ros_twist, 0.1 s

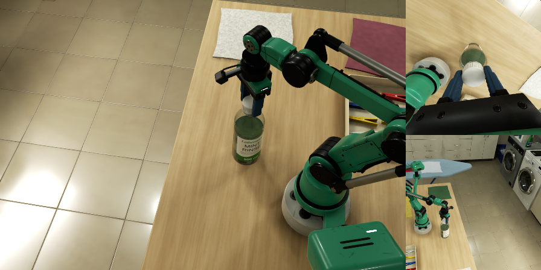R 169 -119 1017, 0 -1 -100, 61 -80 1, 36. Camera 142 503 1756, 12 -57 -81, -98 -18 -2

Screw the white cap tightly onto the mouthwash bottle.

twist: {linear: {x: 0.000, y: 0.000, z: 0.000}, angular: {x: 0.00, y: 0.00, z: 0.00}}
gripper: {position: 0.052}
